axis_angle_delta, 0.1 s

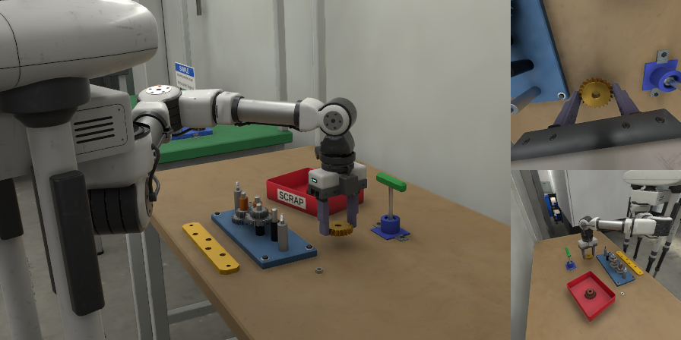R 698 -26 866, 0 0 -100, 99 -15 0, 58. Base. Camera -105 -815 1340, 58 76 -30, 79 -62 -5

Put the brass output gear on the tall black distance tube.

position: -1.6 1.3 4.7; rotation: 0.00 0.00 1.00 0.5; gripper: 4.7
base: 0.0 0.0 0.0
